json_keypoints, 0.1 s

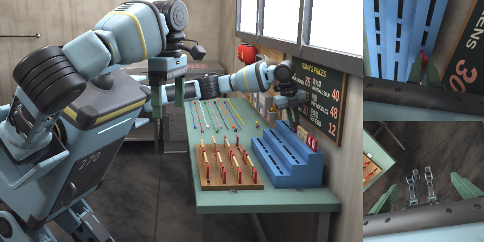R 414 -120 333, 0 0 -100, 0 -100 0, 110. L 628 539 141, 22 11 -97, 88 41 25, 12. Base. Camera 795 -901 541, -39 88 -27, 91 41 -1
{"right": {"points": [414.4, -120.3, 453.2, 414.5, -55.3, 333.3, 414.5, -185.3, 333.2]}, "left": {"points": [601.4, 525.5, 257.6, 642.0, 545.1, 145.3, 613.9, 531.9, 137.4]}, "base": [0.0, 0.0, 0.000]}

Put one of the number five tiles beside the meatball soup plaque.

{"right": {"points": [415.2, -119.9, 453.1, 415.2, -54.9, 333.1, 415.1, -184.9, 333.0]}, "left": {"points": [602.3, 525.8, 256.3, 648.4, 548.0, 145.7, 611.2, 530.7, 134.8]}}
